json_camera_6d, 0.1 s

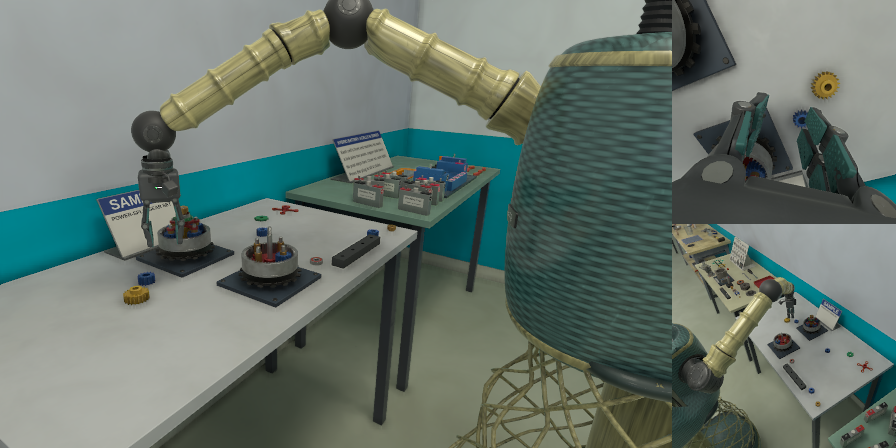R -390 25 969, -4 94 33, -93 9 -36, 48. Base. Camera 483, 3 -94 -33
{"arm": {"position": [-0.390, 0.025, 0.969], "rotation": [0.372, 0.316, -0.873, -0.927, 0.090, -0.363], "gripper": 0.048}, "base": [0.000, 0.000, 0.000]}

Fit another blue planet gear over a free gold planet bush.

{"arm": {"position": [-0.429, 0.051, 0.978], "rotation": [0.262, 0.331, -0.906, -0.964, 0.048, -0.261], "gripper": 0.048}, "base": [0.000, 0.000, 0.000]}
